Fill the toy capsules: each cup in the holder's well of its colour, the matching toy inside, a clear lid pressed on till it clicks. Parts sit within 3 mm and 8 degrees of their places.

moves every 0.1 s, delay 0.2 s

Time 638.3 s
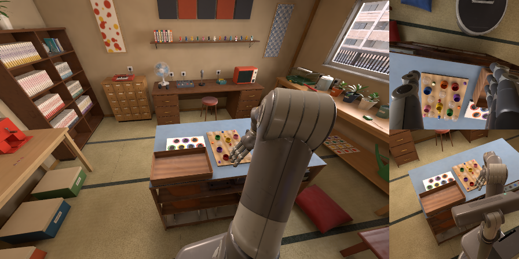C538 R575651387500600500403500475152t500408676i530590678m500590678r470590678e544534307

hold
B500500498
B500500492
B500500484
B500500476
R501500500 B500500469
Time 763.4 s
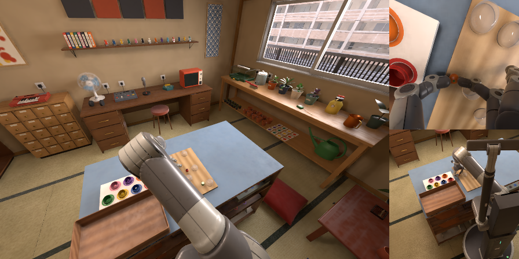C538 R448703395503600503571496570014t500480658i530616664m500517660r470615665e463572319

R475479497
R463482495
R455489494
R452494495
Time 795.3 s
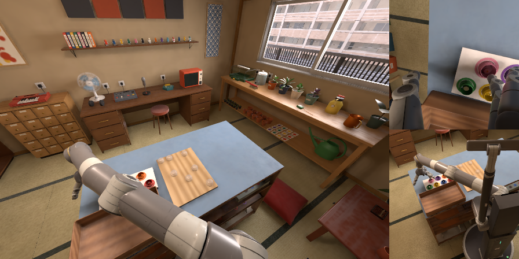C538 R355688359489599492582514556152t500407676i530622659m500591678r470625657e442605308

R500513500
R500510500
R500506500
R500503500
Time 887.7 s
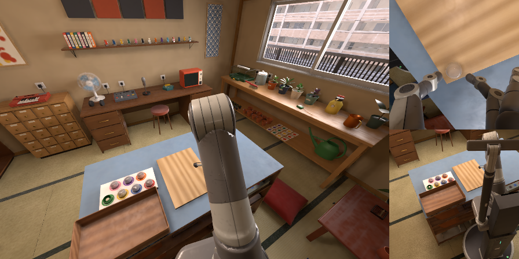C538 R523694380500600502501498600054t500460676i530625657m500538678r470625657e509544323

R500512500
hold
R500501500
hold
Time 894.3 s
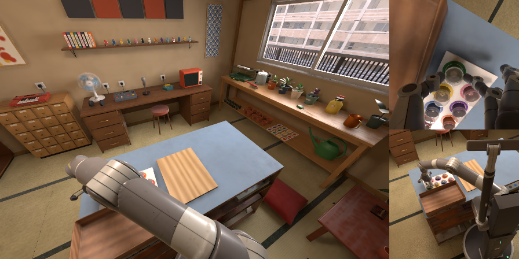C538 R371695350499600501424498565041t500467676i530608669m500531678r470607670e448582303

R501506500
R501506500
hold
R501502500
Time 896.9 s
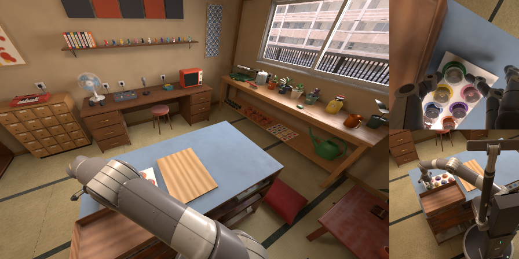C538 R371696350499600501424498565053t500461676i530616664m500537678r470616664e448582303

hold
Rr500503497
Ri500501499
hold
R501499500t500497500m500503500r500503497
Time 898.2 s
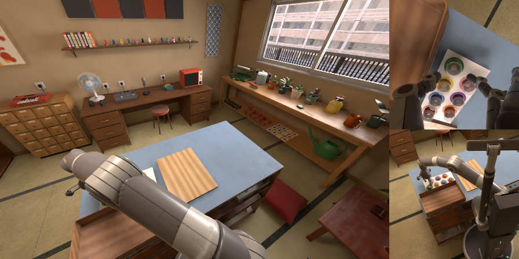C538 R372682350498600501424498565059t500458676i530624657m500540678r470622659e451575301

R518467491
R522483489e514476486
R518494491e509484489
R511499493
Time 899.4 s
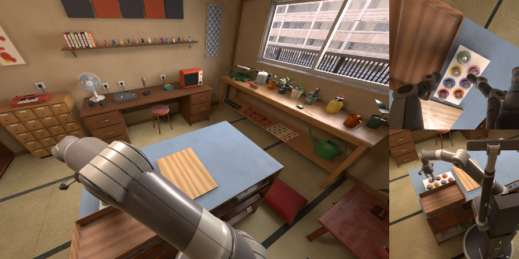C538 R382662344499600501424498565059t500458676i530624657m500540678r470622659e462557294

hold
hold
hold
hold
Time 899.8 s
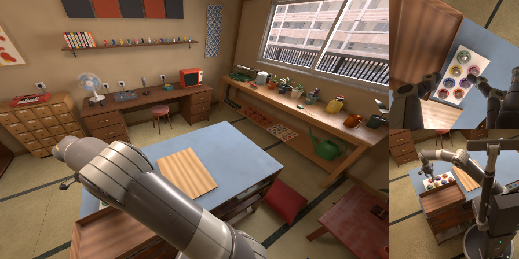C538 R382662344499600501424498565059t500458676i530624657m500540678r470622659e461557294

hold
hold
hold
hold
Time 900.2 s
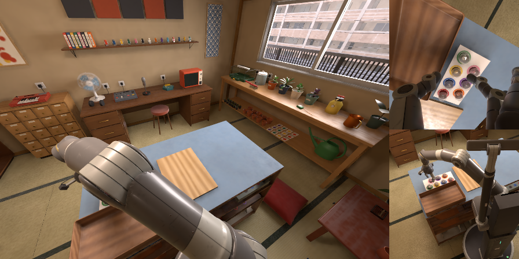C538 R382662344499600501424498565059t500458676i530624657m500540678r470622659e461557294

done
